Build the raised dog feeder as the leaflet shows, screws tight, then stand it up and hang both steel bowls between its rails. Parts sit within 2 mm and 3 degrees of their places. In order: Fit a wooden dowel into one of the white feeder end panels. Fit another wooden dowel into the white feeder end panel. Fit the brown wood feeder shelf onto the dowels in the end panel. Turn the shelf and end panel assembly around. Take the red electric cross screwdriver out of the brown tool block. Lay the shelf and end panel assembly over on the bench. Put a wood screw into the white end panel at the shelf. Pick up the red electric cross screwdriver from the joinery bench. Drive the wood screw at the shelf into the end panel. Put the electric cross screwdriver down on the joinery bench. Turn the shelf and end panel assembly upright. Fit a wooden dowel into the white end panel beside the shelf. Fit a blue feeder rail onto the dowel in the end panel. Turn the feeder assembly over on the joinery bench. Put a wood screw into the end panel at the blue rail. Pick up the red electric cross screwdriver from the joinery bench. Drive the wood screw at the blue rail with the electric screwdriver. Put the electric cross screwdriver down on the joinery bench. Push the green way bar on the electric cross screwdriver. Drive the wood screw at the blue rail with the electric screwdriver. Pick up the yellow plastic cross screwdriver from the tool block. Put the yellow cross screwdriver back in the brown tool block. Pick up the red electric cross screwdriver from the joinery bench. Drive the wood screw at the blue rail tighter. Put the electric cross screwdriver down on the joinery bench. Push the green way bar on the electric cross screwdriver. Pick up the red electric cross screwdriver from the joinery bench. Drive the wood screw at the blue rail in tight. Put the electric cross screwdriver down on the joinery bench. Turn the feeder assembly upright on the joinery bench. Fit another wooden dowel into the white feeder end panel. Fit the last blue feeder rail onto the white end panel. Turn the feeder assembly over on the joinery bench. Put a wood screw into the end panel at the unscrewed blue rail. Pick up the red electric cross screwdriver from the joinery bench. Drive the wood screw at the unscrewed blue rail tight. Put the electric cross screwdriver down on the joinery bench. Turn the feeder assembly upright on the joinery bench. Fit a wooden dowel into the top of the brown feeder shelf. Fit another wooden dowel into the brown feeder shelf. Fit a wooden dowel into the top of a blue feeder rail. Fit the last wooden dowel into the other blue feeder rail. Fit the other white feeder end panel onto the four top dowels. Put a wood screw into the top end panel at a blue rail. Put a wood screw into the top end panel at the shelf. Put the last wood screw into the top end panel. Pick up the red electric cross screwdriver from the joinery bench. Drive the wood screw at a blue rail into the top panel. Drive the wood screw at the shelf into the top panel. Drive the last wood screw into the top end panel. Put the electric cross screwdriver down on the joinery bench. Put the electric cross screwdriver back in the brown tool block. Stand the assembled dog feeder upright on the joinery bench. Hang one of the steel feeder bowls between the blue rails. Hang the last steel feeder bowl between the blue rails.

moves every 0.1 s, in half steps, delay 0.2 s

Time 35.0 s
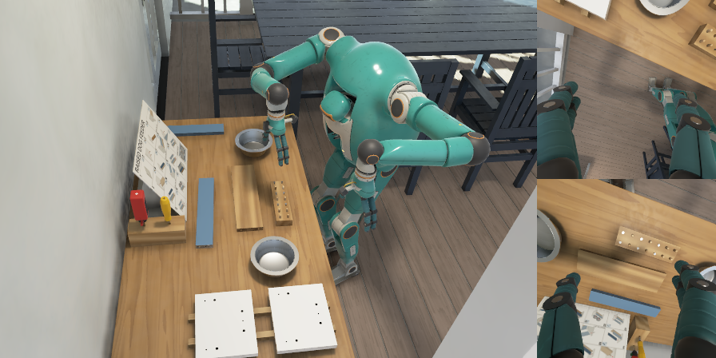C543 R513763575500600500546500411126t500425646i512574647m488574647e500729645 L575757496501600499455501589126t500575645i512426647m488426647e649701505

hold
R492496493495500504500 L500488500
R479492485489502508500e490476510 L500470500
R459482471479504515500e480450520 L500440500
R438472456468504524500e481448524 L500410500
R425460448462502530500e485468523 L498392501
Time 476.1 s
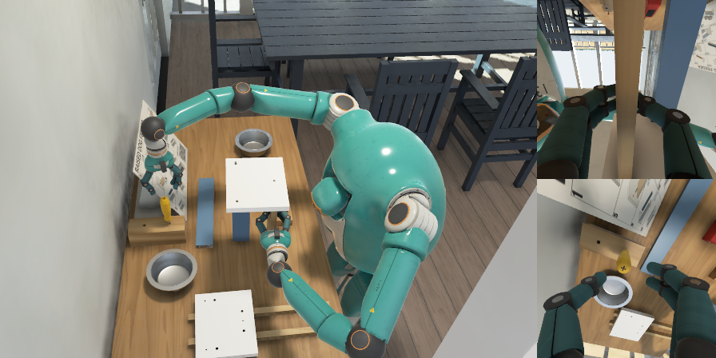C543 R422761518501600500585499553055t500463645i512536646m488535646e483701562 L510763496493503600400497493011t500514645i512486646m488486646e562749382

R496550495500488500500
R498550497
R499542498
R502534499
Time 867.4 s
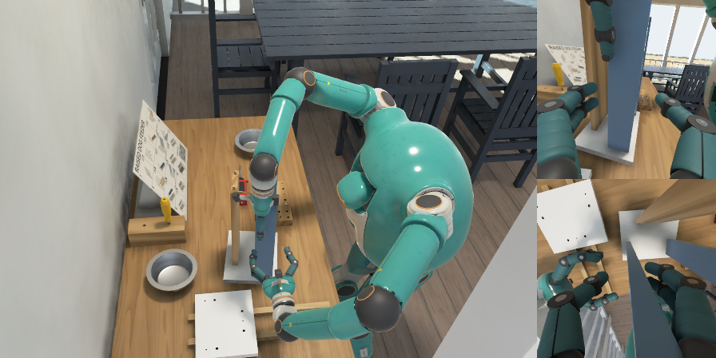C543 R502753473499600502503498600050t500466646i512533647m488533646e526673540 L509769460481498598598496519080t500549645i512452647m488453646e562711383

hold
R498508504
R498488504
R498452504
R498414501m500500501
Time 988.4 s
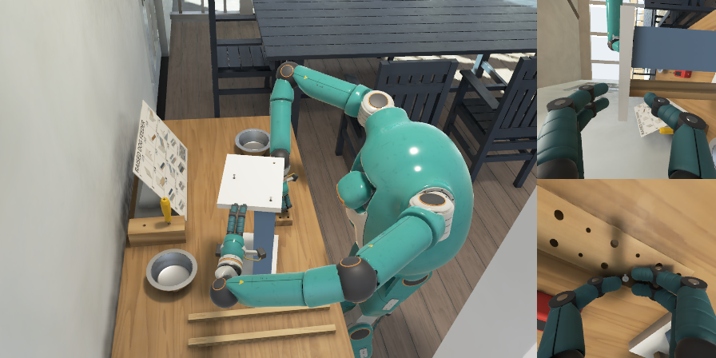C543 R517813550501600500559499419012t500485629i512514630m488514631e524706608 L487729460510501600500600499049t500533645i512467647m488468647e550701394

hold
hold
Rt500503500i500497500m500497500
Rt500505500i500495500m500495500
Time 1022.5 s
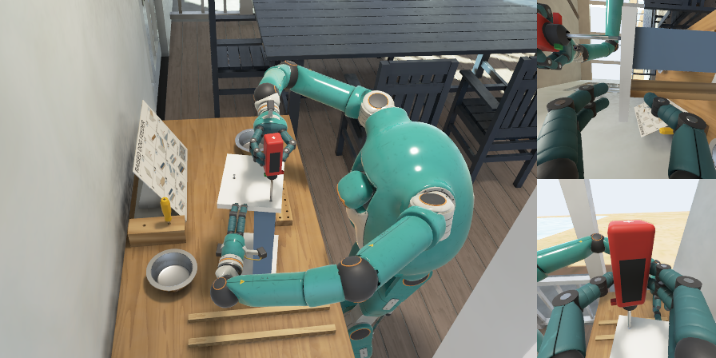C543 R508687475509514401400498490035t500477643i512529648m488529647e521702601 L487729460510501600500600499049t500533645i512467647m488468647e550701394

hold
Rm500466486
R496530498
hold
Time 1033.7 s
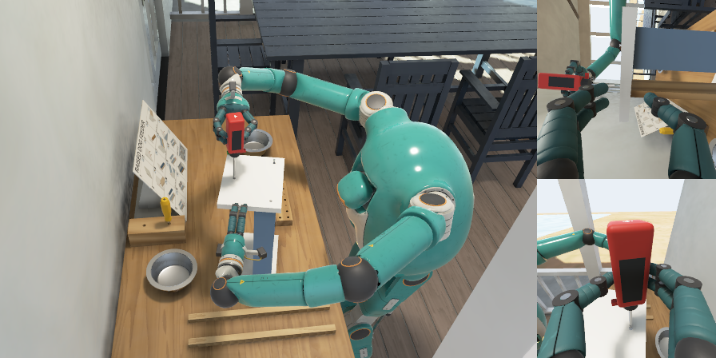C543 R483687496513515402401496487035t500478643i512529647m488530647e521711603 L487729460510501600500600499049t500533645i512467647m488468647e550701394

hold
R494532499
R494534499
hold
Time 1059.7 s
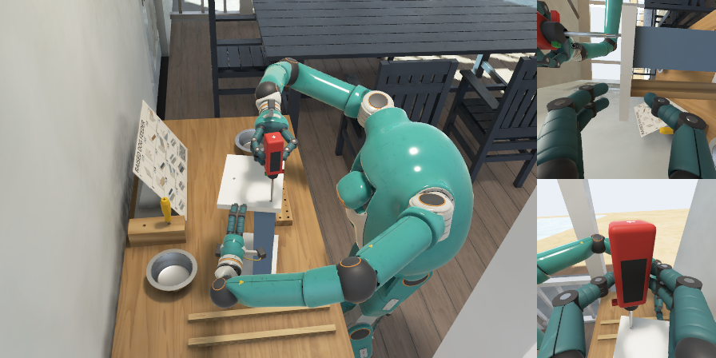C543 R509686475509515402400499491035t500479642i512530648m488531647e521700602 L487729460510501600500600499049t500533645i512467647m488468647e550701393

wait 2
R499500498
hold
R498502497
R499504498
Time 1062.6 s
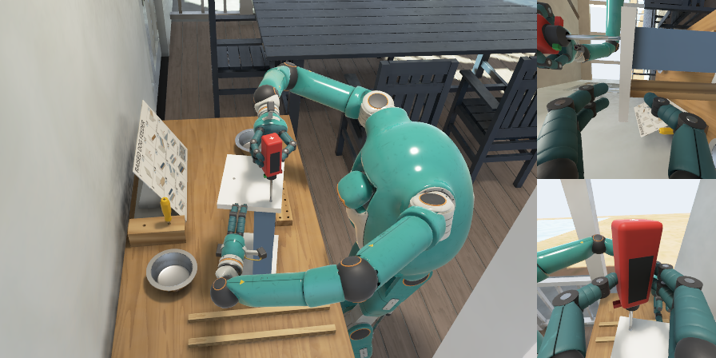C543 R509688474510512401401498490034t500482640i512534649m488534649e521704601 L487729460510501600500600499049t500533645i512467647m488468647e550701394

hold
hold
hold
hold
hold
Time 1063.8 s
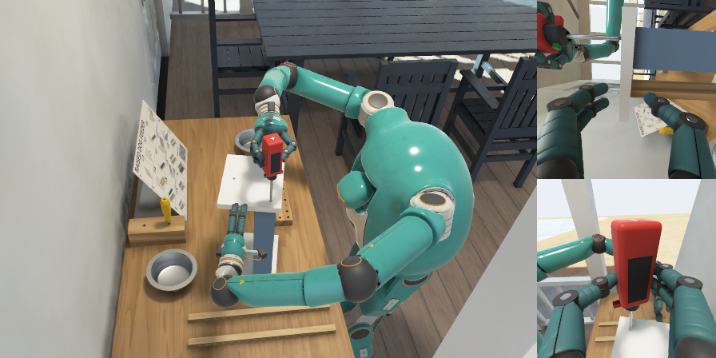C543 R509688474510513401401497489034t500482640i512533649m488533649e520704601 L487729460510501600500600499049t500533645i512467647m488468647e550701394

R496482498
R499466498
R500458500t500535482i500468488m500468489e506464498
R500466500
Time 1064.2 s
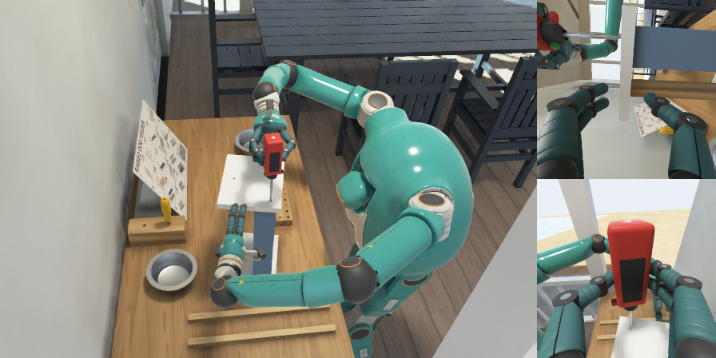C543 R508685474510515402400499490035t500477643i512529647m488529647e520701601 L487729460510501600500600499049t500533645i512467647m488468647e550701393

R498482501t500536480m500470490
hold
R498498501
hold
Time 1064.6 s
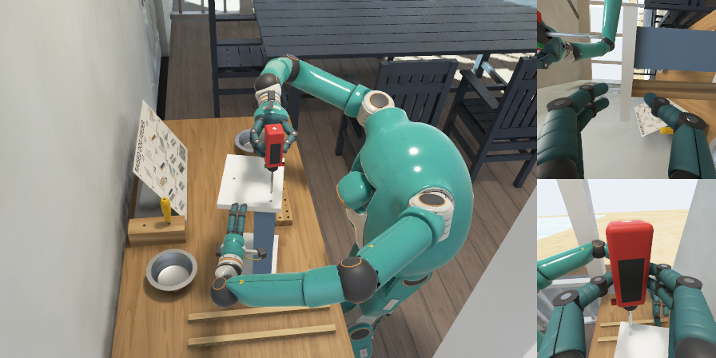C543 R508679474509515402400499491035t500477643i512529647m488529647e521696600 L487729460510501600500600499049t500533645i512467647m488468647e550701393

hold
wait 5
R499504498t500536479i500469489
hold
hold
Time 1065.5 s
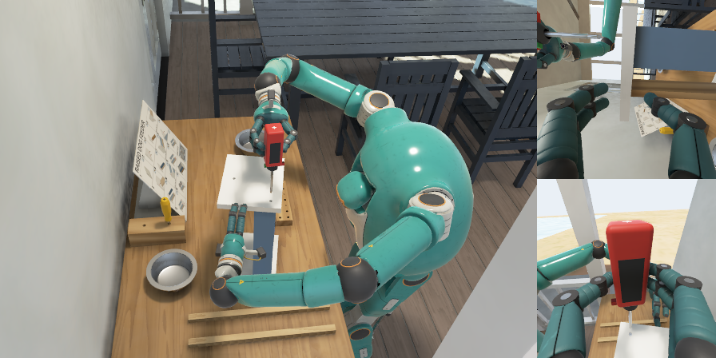C543 R508679474508515401400499491035t500477643i512529647m488530647e521696600 L487729460510501600500600499049t500533645i512467647m488468647e550701393

hold
R488500511
R473500525
R452502543500498500500
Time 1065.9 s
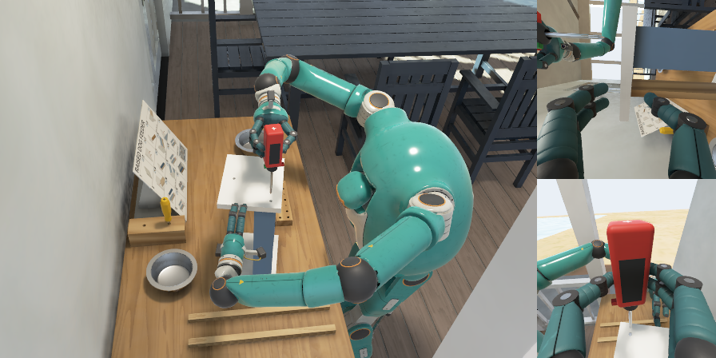C543 R508680474509515402400499491035t500478643i512530647m488530647e521696600 L487729460510501600500600499049t500533645i512467647m488468647e550701393

R435504557
R424504566500496500500
R425504567
R435508557
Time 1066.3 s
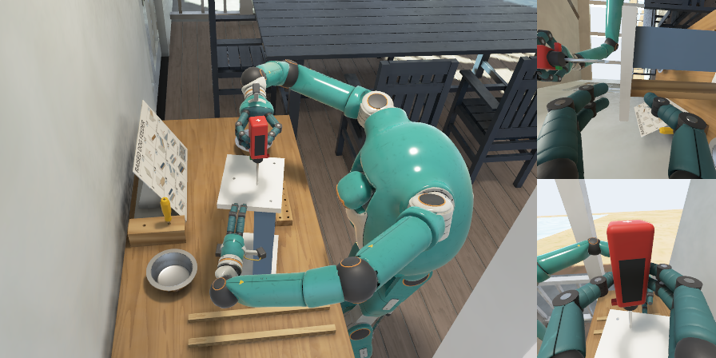C543 R497680484510515402400499490035t500478643i512530647m488530647e521702603 L487729460510501600500600499049t500533645i512467647m488468647e550701393

R447510546500498500500e501512502
R469510525e500506500
R485508511e500504500
Re500504500
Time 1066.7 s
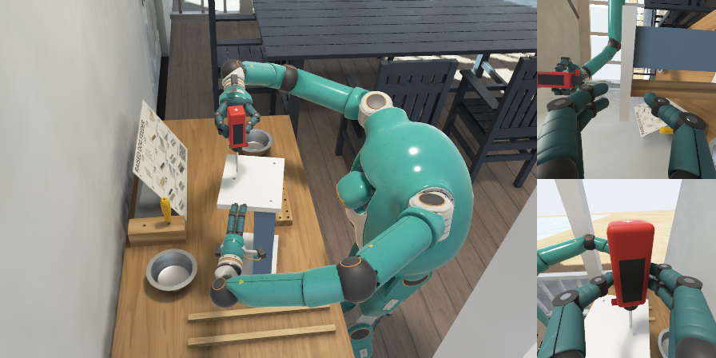C543 R484682496511515402401499488035t500478643i512530647m488530647e521707604 L487729460510501600500600499049t500533645i512467647m488468647e550701393

R500498500
Rt500536478i500469490
hold
hold
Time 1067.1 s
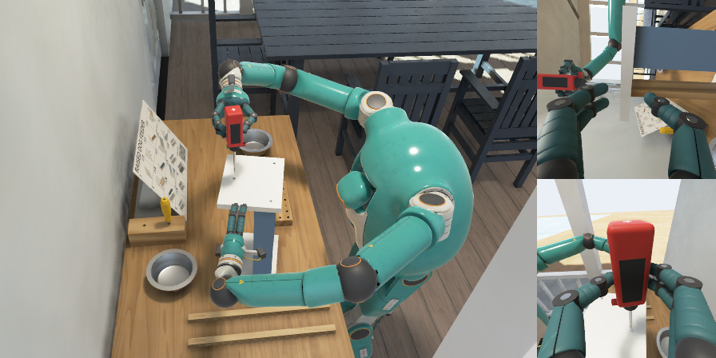C543 R483682497512515402401499488035t500478643i512530647m488530647e521707604 L487729460510501600500600499049t500533645i512467647m488468647e550701393

hold
hold
hold
hold
R501498502
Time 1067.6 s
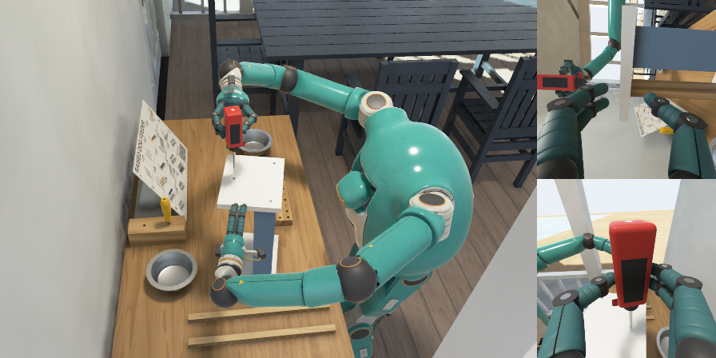C543 R483683497512515402401499488035t500479642i512531648m488531647e521708604 L487729460510501600500600499049t500533645i512467647m488468647e550701394

hold
hold
R500498500
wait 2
R499502498
R500506497
R499510496
R496512495
R498512497
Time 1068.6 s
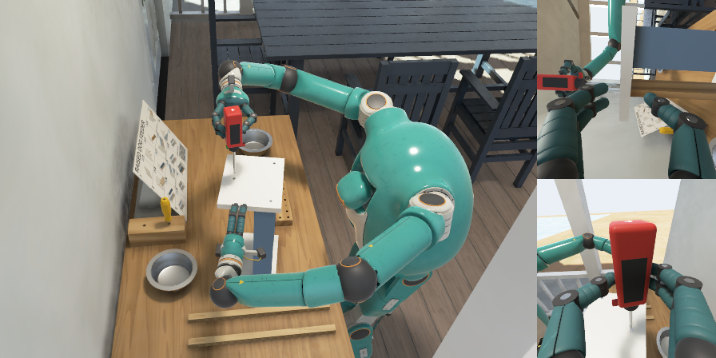C543 R483683496512515402401499488035t500479642i512531648m488531647e521708603 L487729460510501600500600499049t500533645i512467647m488468647e550701394

R499512498
R499510498
R500508500
R500506500
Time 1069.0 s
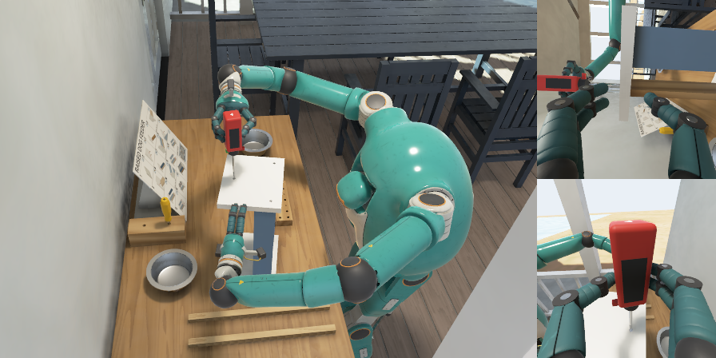C543 R482686496511515402401499488035t500479642i512531648m488531647e521709603 L487729460510501600500600499049t500533645i512467647m488468647e550701394

R500506500
R500508500
hold
hold
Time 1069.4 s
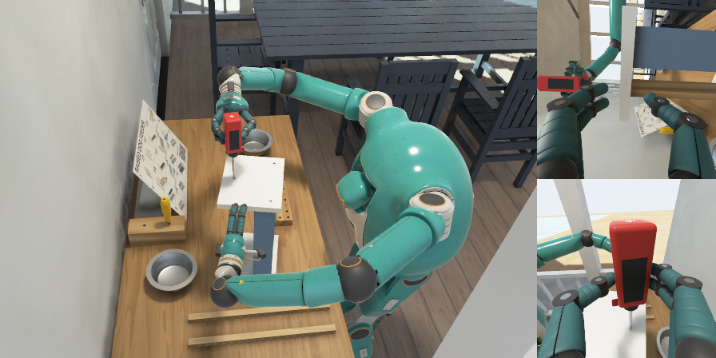C543 R482687495511515402401499488035t500479642i512531648m488531647e521710603 L487729460510501600500600499049t500533645i512467647m488468647e550701394

hold
hold
hold
R500508500t500535478i500466488m500467489
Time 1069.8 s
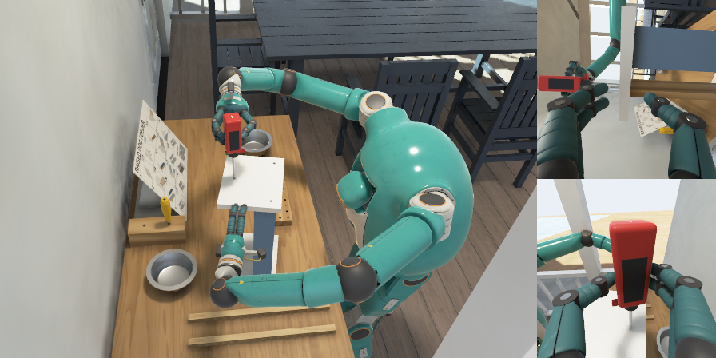C543 R482687495511515402401499488035t500479642i512531648m488531647e521711603 L487729460510501600500600499049t500533645i512467647m488468647e550701394

R500512500
R500518500
R499524498
hold
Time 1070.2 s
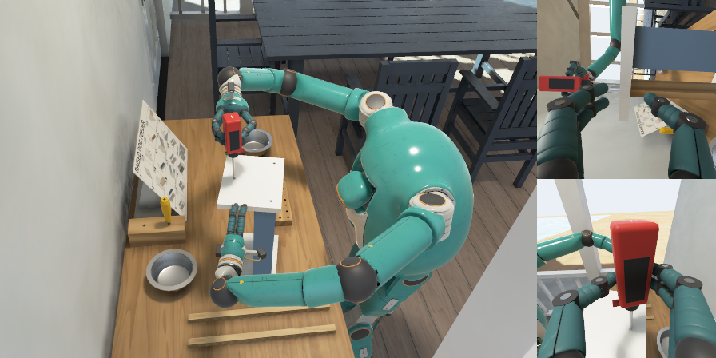C543 R482687496512514402401498488034t500480641i512532648m488532648e521711603 L487729460510501600500600499049t500533645i512467647m488468647e550701394

R496526498t500528487i500462484m500462485
hold
hold
R496528498
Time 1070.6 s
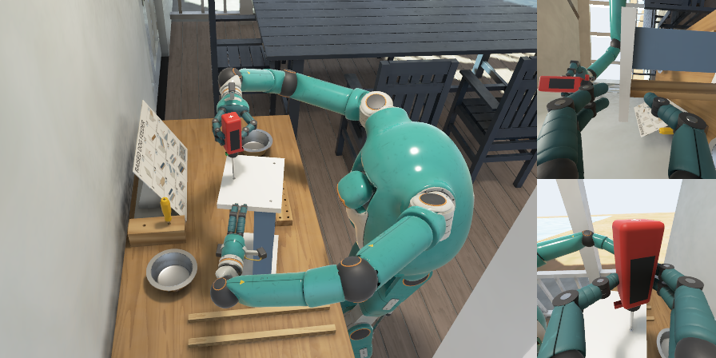C543 R483688496512513402401498487034t500483639i512535649m488535649e521712603 L487729460510501600500600499049t500533645i512467647m488468647e550701394

hold
hold
hold
R493530498
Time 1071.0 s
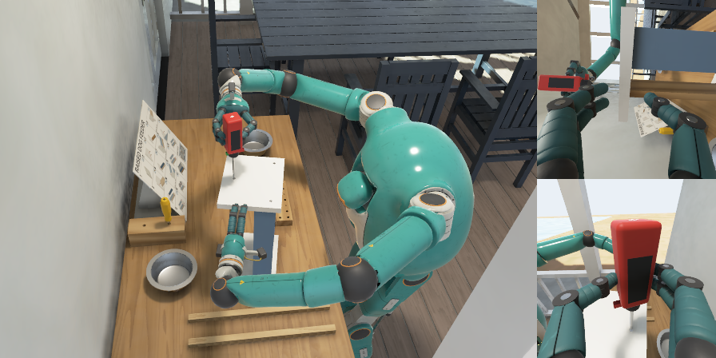C543 R483688496513513402401497487034t500482640i512533649m488534648e521712603 L487729460510501600500600499049t500533645i512467647m488468647e550701394

hold
hold
hold
hold
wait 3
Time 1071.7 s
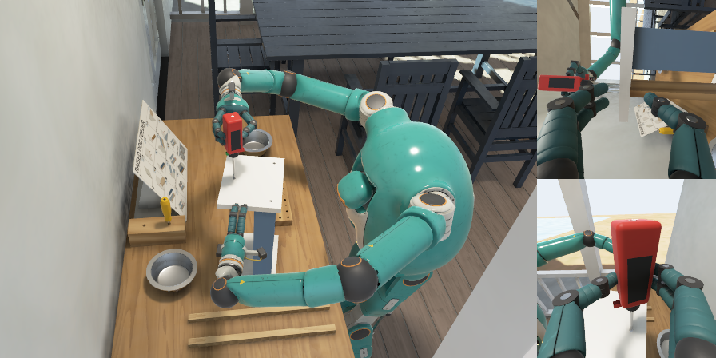C543 R483688496513513402401497486034t500482640i512533648m488533648e521712603 L487729460510501600500600499049t500533645i512467647m488468647e550701394

hold
hold
hold
hold
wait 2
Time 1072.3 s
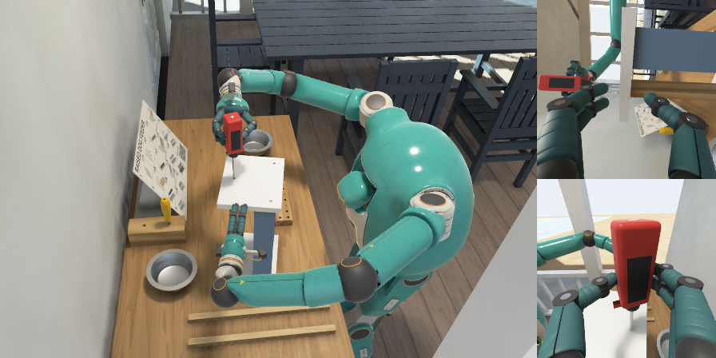C543 R483688496513513402401497486034t500481640i512533648m488533648e521712603 L487729460510501600500600499049t500533645i512467647m488468647e550701394

hold
R494524499
R494514499
R494498499
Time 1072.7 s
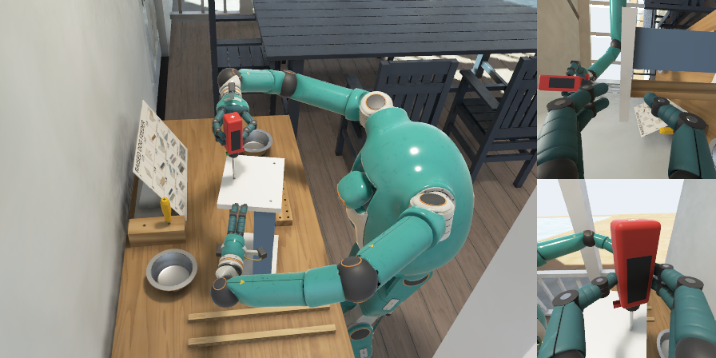C543 R483688496513513402401497486035t500481640i512533648m488533648e521712603 L487729460510501600500600499049t500533645i512467647m488468647e550701394

R496482498
R499464498t500532484i500465487m500465487
R500456500t500535482i500468489m500468489
R500468500e502476496
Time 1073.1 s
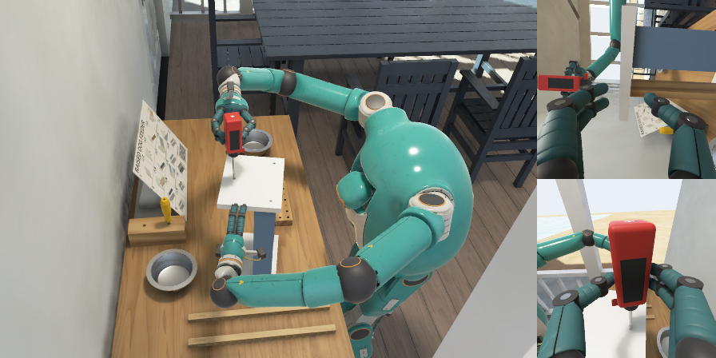C543 R482685495512515402401499487035t500477643i512530647m488530647e520709602 L487729460510501600500600499049t500533645i512467647m488468647e550701393

R499486498
R497496500
R498500501
hold
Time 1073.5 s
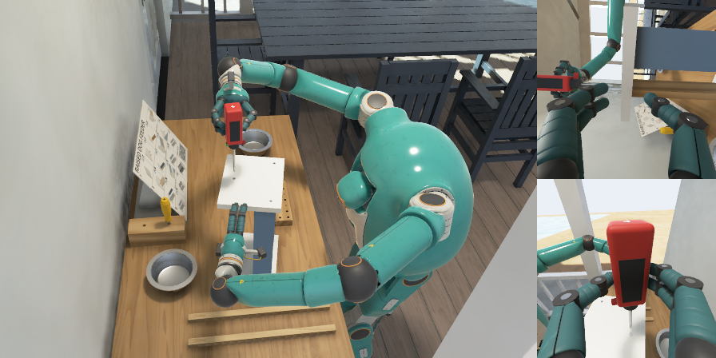C543 R483679495512515402401498488035t500478643i512530647m488530647e521705602 L487728460510501600500600499049t500533645i512467647m488468647e550701393

hold
hold
Rt500535480
hold
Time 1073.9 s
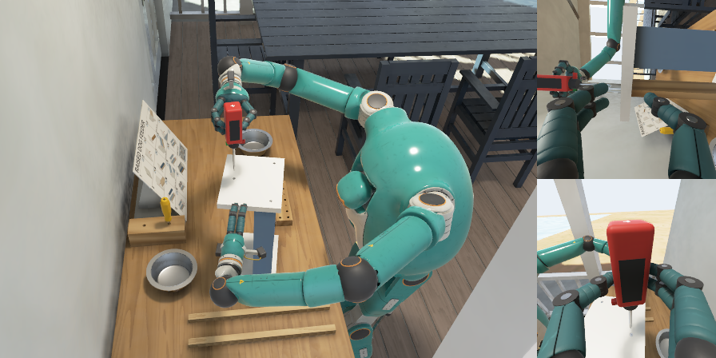C543 R482679495511515402401499488035t500478643i512530647m488530647e521705602 L487729460510501600500600499049t500533645i512467647m488468647e550701393

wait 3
R497502500
hold
R500502500
hold
hold
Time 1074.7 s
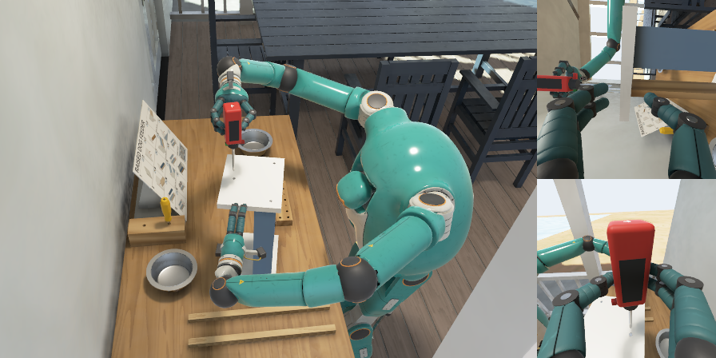C543 R482679495512515402401499488035t500478643i512530647m488530647e521705602 L487729460510501600500600499049t500533645i512467647m488468647e550701394

R499496508503500500500
R497490522507502502500
R493492552516508508500
R492500580524510512500t500536479m500469489
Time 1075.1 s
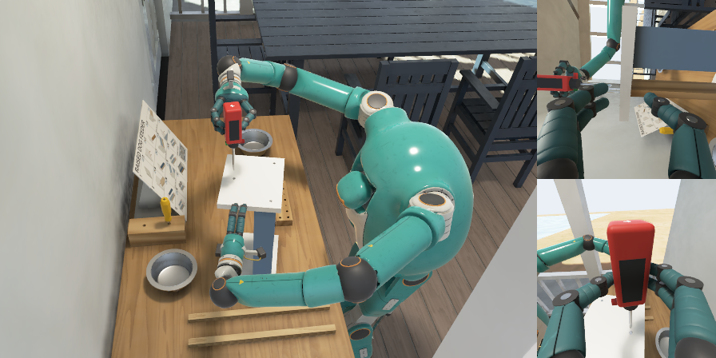C543 R482679497511517402401498488035t500478643i512530647m488530647e521705602 L487729460510501600500600499049t500533645i512467647m488468647e550701394

R491512599531512515500
R491526603535512517500
R493550592535508511500e541476549
R497572574535506507500
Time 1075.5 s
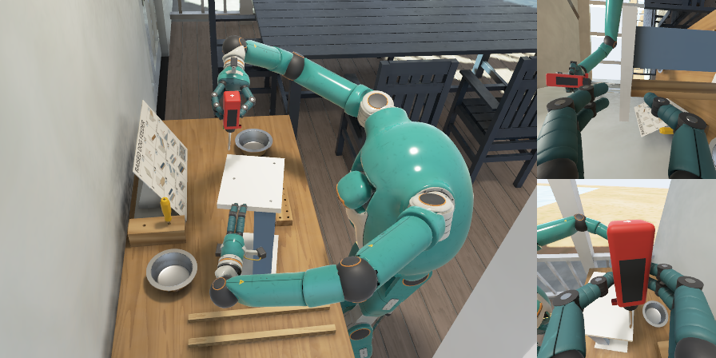C543 R480680514501535406401490495035t500478643i512530647m488530647e527699610 L487729460510501600500600499049t500533645i512467647m488468647e550701394

R501590559534502502500
R502600550532500499500
R503610548532500496500
R504610546533500498500
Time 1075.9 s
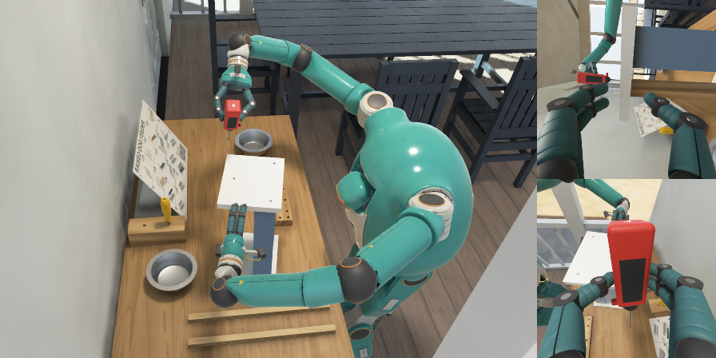C543 R479698530496558418401487496035t500478643i512530647m488530647e534696620 L487729460510501600500600499049t500533645i512467647m488468647e550701393

R504608546533500498500e513508515
R503608545532500496500e511508512
R503606545532500496500e506512508
R503610545532500496500e505514506
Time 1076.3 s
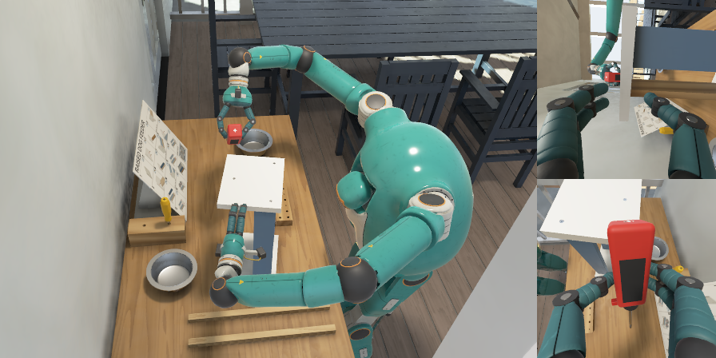C543 R480722540497576435401490493035t500478643i512530647m488530647e537699624 L487729460510501600500600499049t500533645i512467647m488468647e550701393

R503608545532498499500
R506606545532498499500
R506612545534500500500t500536478i500468490m500469490
R505608541534502502500
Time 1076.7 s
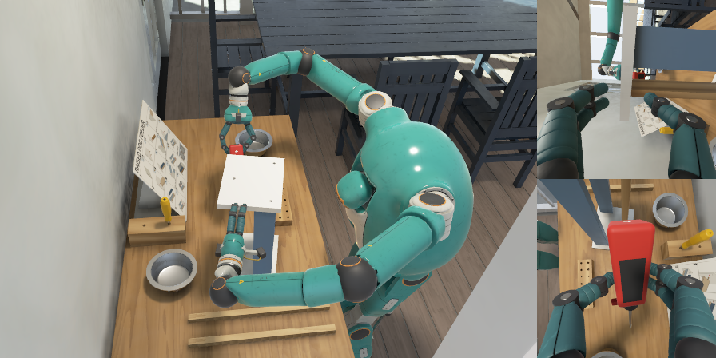C543 R481747551498589454401493490035t500478643i512530647m488530647e539702626 L487729460510501600500600499049t500533645i512467647m488468647e550701394

R505610541534502505500
R507610540535502507500e492522496
R507612540536502508500e488524491
R506610538536502508500e485532486
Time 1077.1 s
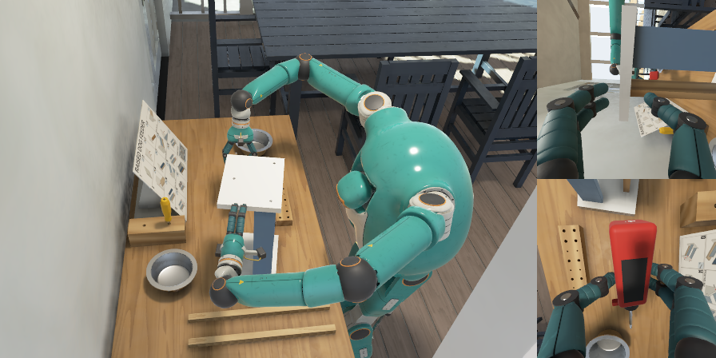C543 R482771560496597478401494490035t500479642i512531648m488531647e538708626 L487729460510501600500600499049t500533645i512467647m488468647e550701394

R506608535534502510500e483538483
R508608534532502509500e481544481
R505596526525502507500e483544480
R503578518516502505500e489538481
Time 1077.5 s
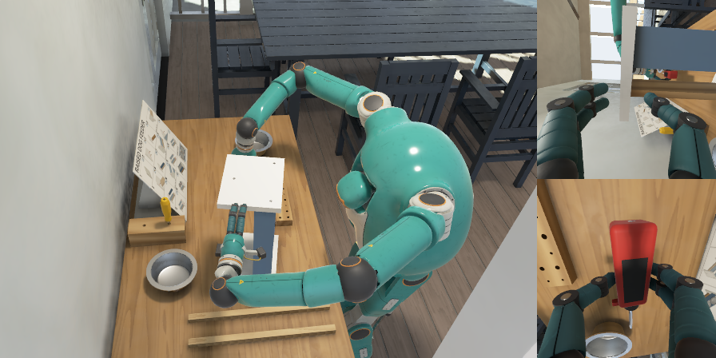C543 R483796569490599504401490489035t500479642i512531648m488531648e535714623 L487729460510501600500600499049t500533645i512467647m488468647e550701394

R502558509
R502542503503500500500
R503524500
R500510500
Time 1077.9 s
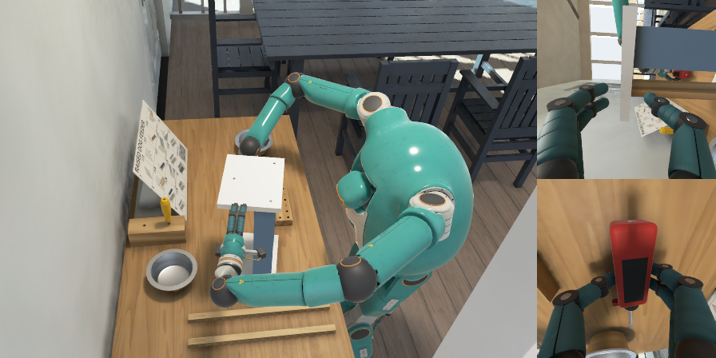C543 R483812573487598514401488490035t500479642i512531648m488531648e532723619 L487729460510501600500600499049t500533645i512467647m488468647e550701394

hold
R500504500500500500500
hold
hold
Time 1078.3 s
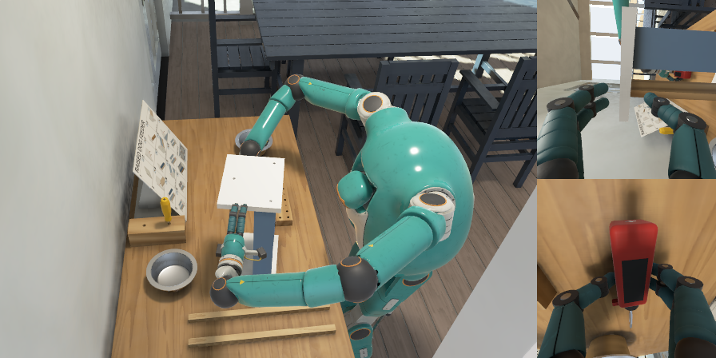C543 R483814573487598515401488489035t500479642i512531648m488531647e532725618 L487729460510501600500600499049t500533645i512467647m488468647e550701394

R500506500t500528485i500474493m500474493
Rt500510497i500491499m500491499
Rt500499500i500501500m500501500
Rt500498500i500502500m500502500
Rt500498500i500503500m500504500
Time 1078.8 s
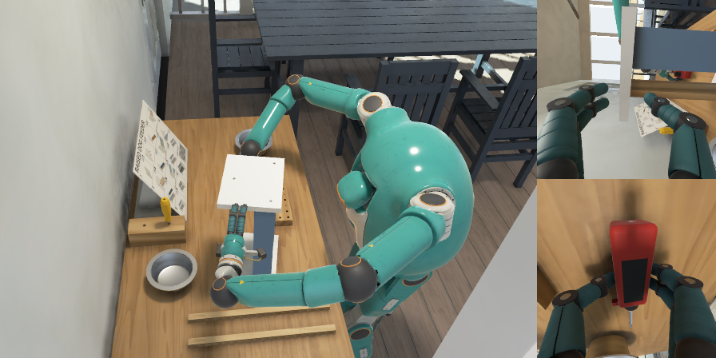C543 R483814573486598515401487489036t500478642i512532648m488532648e532725619 L487729460510501600500600499049t500533645i512467647m488468647e550701394

Rt500497500i500504500m500504500
Rt500486502i500508499m500508499
Rt500482503i500505499m500505499
Rt500487502
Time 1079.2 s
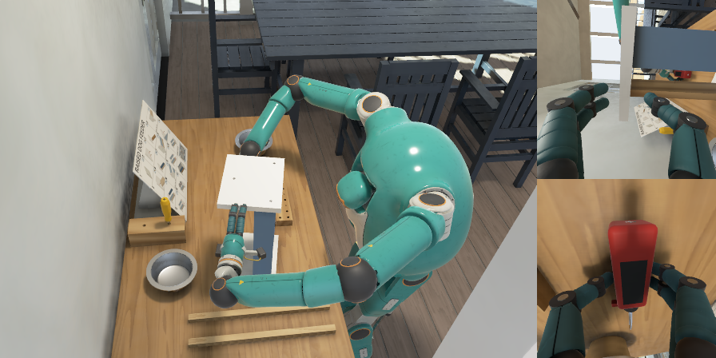C543 R483815573487598515401488489044t500475642i512535648m488536648e532725618 L487729460510501600500600499049t500533645i512467647m488468647e550701394

Rt500495501m500500499
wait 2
R500498500
R502490499
R503480498
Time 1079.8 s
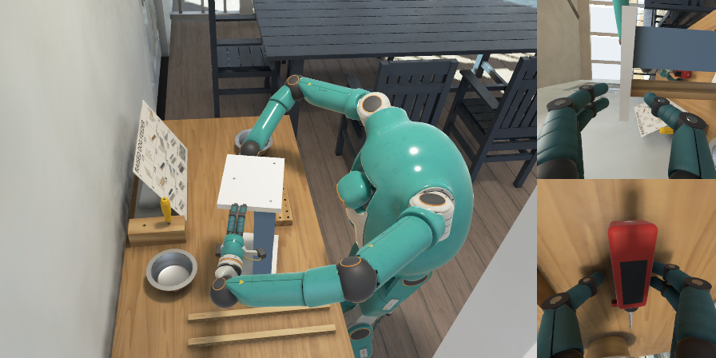C543 R483815573487598515401488489062t500460645i512539647m488539646e532725618 L487729460510501600500600499049t500533645i512467647m488468647e550701394

R505462494
R507448492
R507452492
R504466495
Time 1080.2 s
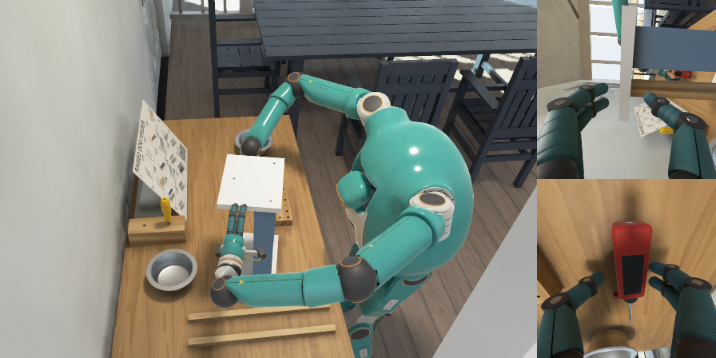C543 R484808572487598514401488489062t500460645i512539647m488539646e532723619 L487729460510501600500600499049t500533645i512467647m488468647e550701394

hold
R500496500
R500500500
hold
